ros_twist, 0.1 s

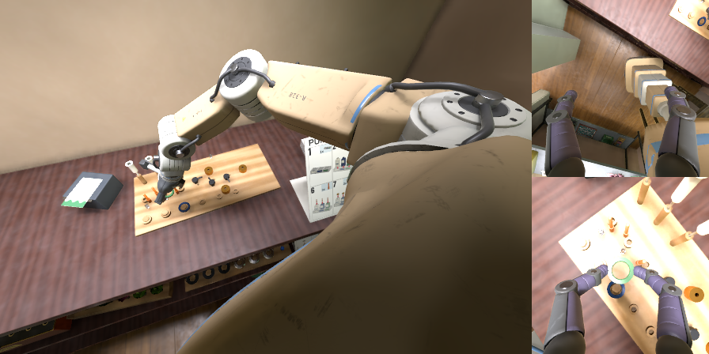R 552 -108 891, 43 19 -88, 41 -91 0, 34, tips 0 -25 145, 0 26 146. L 355 314 1279, 0 0 -100, 0 -100 0, 126, tips 0 75 146, 0 -74 147. Base. Head -48 53. Camera 66 -53 1468, 40 -45 -80, -74 -67 0

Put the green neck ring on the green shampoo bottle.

right_twist: {linear: {x: 0.000, y: -0.013, z: 0.046}, angular: {x: 0.00, y: 0.00, z: 0.00}}
right_gripper: {position: 0.019}
right_thumb: {thumb_x: 0.000, thumb_y: 0.000, thumb_z: 0.000}
right_index: {index_x: 0.000, index_y: 0.000, index_z: 0.000}
left_twist: {linear: {x: 0.001, y: -0.008, z: 0.002}, angular: {x: 0.00, y: 0.00, z: 0.00}}
left_gripper: {position: 0.126}
left_thumb: {thumb_x: 0.000, thumb_y: 0.000, thumb_z: 0.000}
left_index: {index_x: 0.000, index_y: 0.000, index_z: 0.000}
cmd_vel: {linear: {x: 0.000, y: 0.000}, angular: {z: 0.00}}
head: {pan: 0.00, tilt: 0.00}
